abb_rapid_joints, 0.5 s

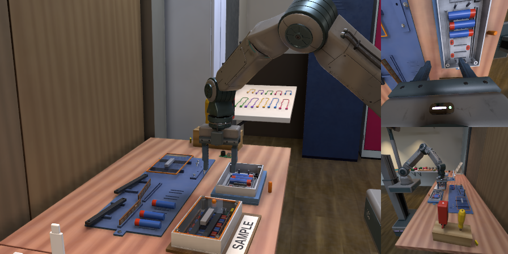R joints -13 46 -49 98 40 56 43, 556 -186 80, -1 0 -100, -100 7 1, 70. Torso joints 506. Base. Camera 399 915 470, 21 -95 -24, -98 -21 0
MoveAbsJ [-12.8,45.8,-48.6,98.2,40.4,55.6,42.8], vmax, fine, tool0;
g_MoveTo 69.9;
Set_torso [506.5];
Set_base [0.0,0.0,0.0];

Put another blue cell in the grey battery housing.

MoveAbsJ [-18.8,52.6,-48.1,84.7,41.9,61.7,56.9], vmax, fine, tool0;
g_MoveTo 77.9;
